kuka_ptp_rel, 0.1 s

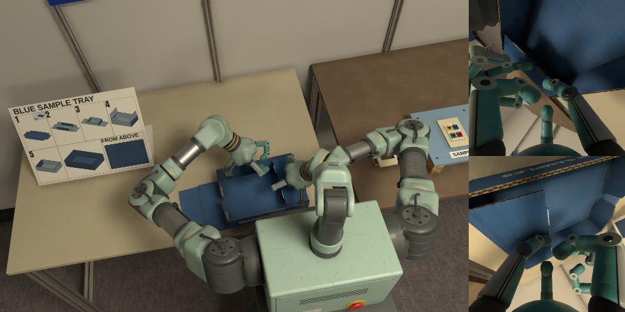R joints 71 28 -88 137 74 -96 84, 390 8 82, 35 40 -85, 50 69 53, 10, tips 0 1 146, 16 9 108, -17 9 108. L joints 62 37 -64 102 129 -93 -22, 440 55 102, -22 -60 -77, 22 73 -64, 10, tips 0 0 147, 16 -9 108, -17 -9 108. Torso joints 394. Base. Camera -305 171 1335, 55 -1 -84, -15 -99 -8

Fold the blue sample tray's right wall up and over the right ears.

R: PTP_REL {A1 0.02, A2 -0.04, A3 -0.02, A4 0.02, A5 0.01, A6 -0.05, A7 0.07}
R: GRIP(10.4)
L: PTP_REL {A1 -0.86, A2 -0.49, A3 -0.11, A4 -0.56, A5 -1.04, A6 0.47, A7 -0.71}
L: GRIP(9.7)
